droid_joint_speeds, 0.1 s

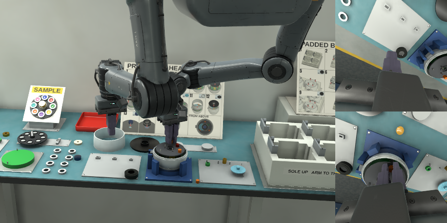R joints 13 2 -57 75 -51 -75 94, 276 59 101, 0 0 -100, 21 -98 0, 10. L joints -25 -4 10 113 -19 -87 11, 277 270 156, 0 0 -100, 6 -100 0, 0. Torso joints 691. Base. Camera -968 487 780, 87 -29 -40, -30 -95 4

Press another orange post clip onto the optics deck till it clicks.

[-0.03, -0.02, 0.10, -0.02, -0.05, 0.02, 0.00, 1.00, 0.00, 0.00, 0.00, 0.00, 0.00, 0.00, 0.00, 1.00, -0.001, 0.000, 0.000, 0.00]
